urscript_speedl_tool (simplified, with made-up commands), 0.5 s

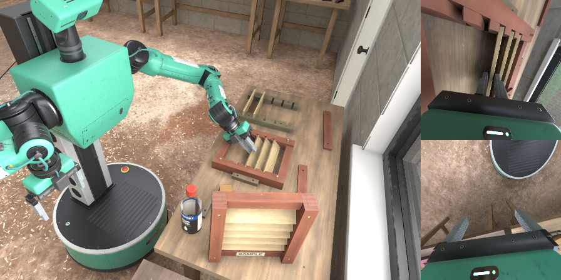R -374 655 466, 0 100 0, 48 0 88, 110. L 200 822 850, 66 71 -26, 66 -71 -26, 16. Base. Camera 859, 2 67 74, 100 -4 0

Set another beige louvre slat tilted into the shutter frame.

right: speedl(in_tool([0.001, 0.000, 0.000, 0.00, 0.00, 0.00]), a=5)
right: rq_move(0)
left: speedl(in_tool([0.170, 0.026, -0.094, 0.54, -0.01, -0.01]), a=5)
left: rq_move(195)
set_base([0.000, 0.000, 0.000])
